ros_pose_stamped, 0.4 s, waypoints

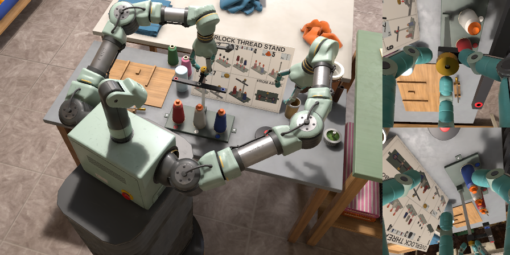R 568 -312 304, -5 29 -96, -78 59 22, 67, tips 0 -41 147, 36 21 147, -36 21 147. L 519 16 297, 0 0 -100, -65 -76 0, 36, tips 0 25 147, 24 -13 147, -22 -13 147. Base. Camera -374 -507 1321, 49 32 -81, 54 -84 -1
right_pose: {position: {x: 0.5681, y: -0.3124, z: 0.3044}, orientation: {x: -0.430, y: 0.890, z: 0.143, w: 0.044}}
right_gripper: {position: 0.0674}
right_thumb: {thumb_x: 0.0000, thumb_y: -0.0415, thumb_z: 0.1468}
right_index: {index_x: 0.0363, index_y: 0.0207, index_z: 0.1467}
right_middle: {middle_x: -0.0361, middle_y: 0.0210, middle_z: 0.1467}
left_pose: {position: {x: 0.5186, y: 0.0160, z: 0.2973}, orientation: {x: -0.939, y: 0.344, z: -0.001, w: 0.000}}
left_gripper: {position: 0.0360}
left_thumb: {thumb_x: 0.0000, thumb_y: 0.0252, thumb_z: 0.1466}
left_index: {index_x: 0.0239, index_y: -0.0133, index_z: 0.1473}
left_middle: {middle_x: -0.0221, middle_y: -0.0128, middle_z: 0.1466}
base: {forward: 0.0000, left: 0.0000, turn_left: 0.000}

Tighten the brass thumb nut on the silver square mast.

right_pose: {position: {x: 0.5684, y: -0.3127, z: 0.3040}, orientation: {x: -0.430, y: 0.890, z: 0.143, w: 0.043}}
right_thumb: {thumb_x: 0.0000, thumb_y: -0.0411, thumb_z: 0.1468}
right_index: {index_x: 0.0364, index_y: 0.0208, index_z: 0.1467}
right_middle: {middle_x: -0.0359, middle_y: 0.0212, middle_z: 0.1466}
left_pose: {position: {x: 0.5175, y: 0.0165, z: 0.2959}, orientation: {x: -0.939, y: 0.344, z: -0.001, w: 0.000}}
left_gripper: {position: 0.0240}
left_thumb: {thumb_x: 0.0000, thumb_y: 0.0202, thumb_z: 0.1465}
left_index: {index_x: 0.0177, index_y: -0.0098, index_z: 0.1470}
left_middle: {middle_x: -0.0180, middle_y: -0.0099, middle_z: 0.1466}
base: {forward: -0.0001, left: 0.0001, turn_left: 0.000}
